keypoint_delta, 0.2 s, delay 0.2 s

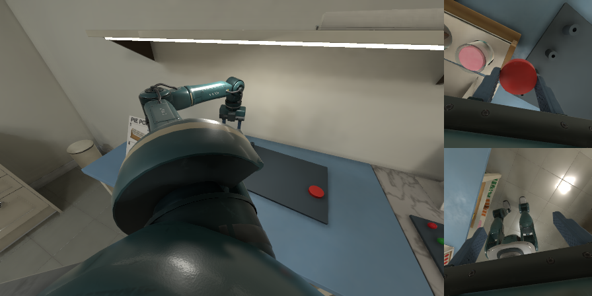R 321 167 -137, 0 100 0, 25 0 -97, 110. L 44 382 612, -2 100 5, 99 3 -17, 57. Base. Head 75 39. Camera 571, 0 62 78, 100 0 0

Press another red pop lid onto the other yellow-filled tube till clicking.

R500500500 L408485533489499512506500484 B500500500 E499500
